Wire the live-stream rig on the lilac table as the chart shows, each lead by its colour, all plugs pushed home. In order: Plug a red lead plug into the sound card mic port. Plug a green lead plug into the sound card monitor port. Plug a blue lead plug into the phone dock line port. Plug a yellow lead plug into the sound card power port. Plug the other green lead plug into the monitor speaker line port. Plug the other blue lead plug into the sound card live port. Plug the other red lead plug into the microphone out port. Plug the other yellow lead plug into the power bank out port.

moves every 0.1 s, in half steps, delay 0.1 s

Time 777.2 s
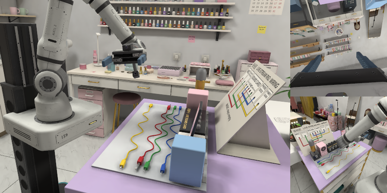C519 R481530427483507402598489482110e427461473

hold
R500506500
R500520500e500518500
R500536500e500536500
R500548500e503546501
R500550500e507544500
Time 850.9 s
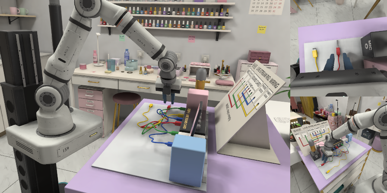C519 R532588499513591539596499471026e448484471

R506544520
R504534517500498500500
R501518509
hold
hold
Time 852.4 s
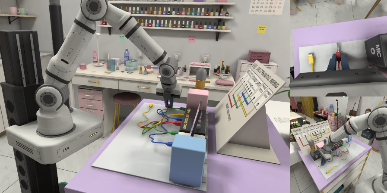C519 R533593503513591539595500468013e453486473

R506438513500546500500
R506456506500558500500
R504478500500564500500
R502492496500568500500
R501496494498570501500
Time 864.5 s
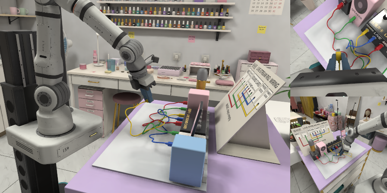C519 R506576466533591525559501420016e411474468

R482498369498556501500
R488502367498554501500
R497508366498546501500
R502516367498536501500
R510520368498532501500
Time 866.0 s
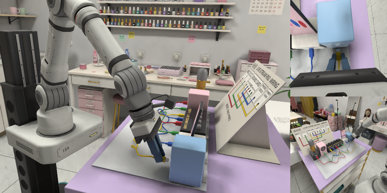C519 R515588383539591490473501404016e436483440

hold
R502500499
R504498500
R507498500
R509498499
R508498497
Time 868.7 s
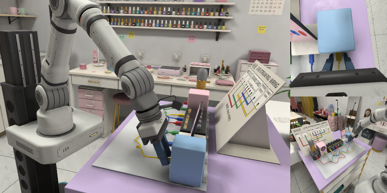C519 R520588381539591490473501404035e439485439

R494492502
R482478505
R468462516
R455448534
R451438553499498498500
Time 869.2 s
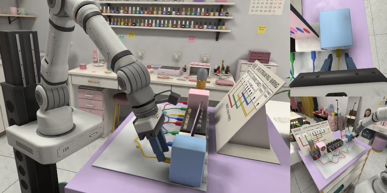C519 R516583383539591490473501404038e435482442

R452436574499496498500
R456438590501494497500
R460442597501492497500
R461444599500492496500
R463444600501492497500
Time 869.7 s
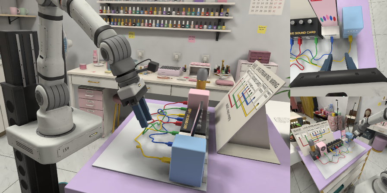C519 R502566405542590491477500403038e410474465

R464446595501492497500
R469454582501494497500
R476464566502496499500
R483474547500496500500
R490484528
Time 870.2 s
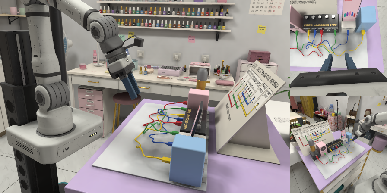C519 R494555425545589492482501402038e394475476

R496492512
hold
hold
hold
hold
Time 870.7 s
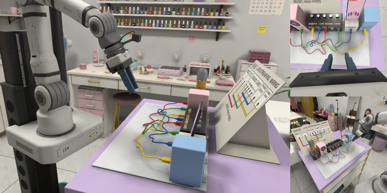C519 R493553429545589493483500401038e390475478

hold
hold
hold
hold
hold
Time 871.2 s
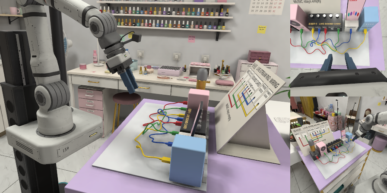C519 R493553429545589493483500401038e390475478

hold
hold
hold
hold
hold
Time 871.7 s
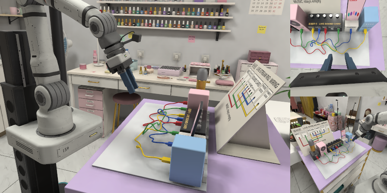C519 R493553429545589493483500401038e390475478

done
